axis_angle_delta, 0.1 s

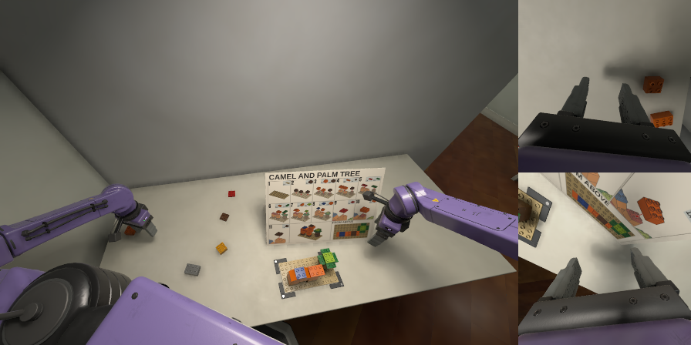R 540 -250 881, 0 0 -100, 97 -25 0, 80. L 271 535 834, -3 -1 -100, -11 99 -1, 49. Base. Camera 123 28 1537, 61 23 -76, 35 -93 0

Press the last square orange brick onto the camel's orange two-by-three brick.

right position: 0.0 0.0 0.0
left position: -0.7 6.7 -1.3; rotation: 0.05 -0.12 0.99 7.8
base: 0.0 0.0 0.0
